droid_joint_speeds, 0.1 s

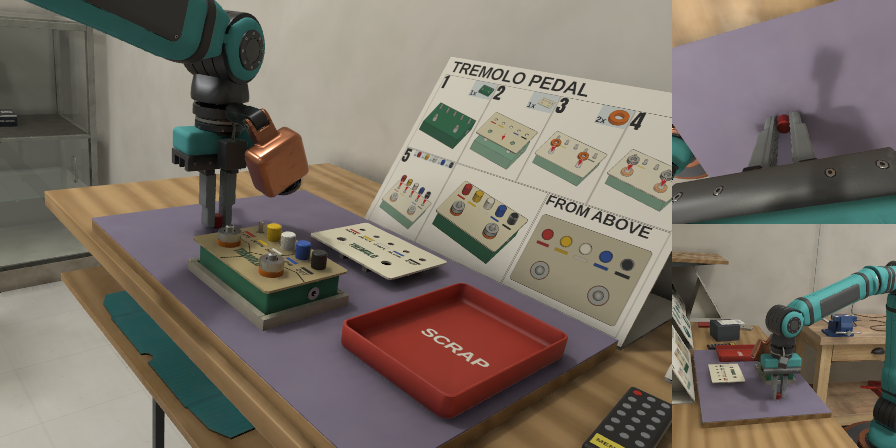R joints -30 7 100 0 73 112, 628 332 35, 0 0 -100, 99 15 0, 15. Camera 354 -377 312, 52 78 -34, 85 -52 11

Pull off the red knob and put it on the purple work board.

[0.01, 0.01, -0.01, 0.00, 0.02, -0.01, 0.75]
